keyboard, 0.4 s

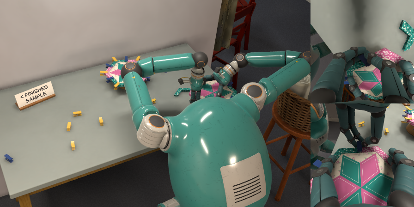R 292 1297 1524, -72 57 -41, -54 -9 84, 126, tips 0 -73 145, 12 70 147, -12 71 146. L 243 1310 1488, -1 100 0, -4 0 100, 0, tips 0 9 145, 12 1 143, -12 -8 147. Base. Camera 2182, 3 67 74, 100 -5 0

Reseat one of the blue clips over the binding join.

R> x16 thumb 0 2 1 L> d2
